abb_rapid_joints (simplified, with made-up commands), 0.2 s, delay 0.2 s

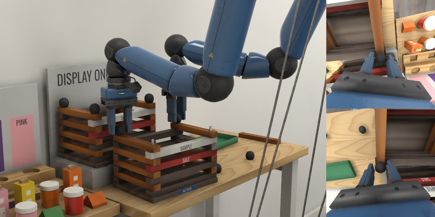R joints -33 15 90 0 -105 28, 454 29 978, 0 0 -100, -9 100 0, 39. L joints 6 7 100 0 -108 -28, 476 254 978, 0 0 -100, 38 93 0, 38. Torso joints 830. Base. Camera -595 1233 1323, 66 -72 -19, -74 -68 -1
T_ROB_R: MoveAbsJ [-33.2,15.3,90.0,-0.1,-105.3,27.9], v10, fine, tool0;
T_ROB_R: g_MoveTo 38.6;
T_ROB_L: MoveAbsJ [5.5,7.4,100.4,0.1,-107.6,-27.6], v10, fine, tool0;
T_ROB_L: g_MoveTo 37.5;
Set_torso [830.1];
Set_base [0.0,0.0,0.0];

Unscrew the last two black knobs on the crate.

T_ROB_R: MoveAbsJ [-33.2,15.3,89.9,0.0,-105.3,82.6], v10, fine, tool0;
T_ROB_L: MoveAbsJ [5.6,7.6,100.2,0.2,-107.8,-82.9], v10, fine, tool0;
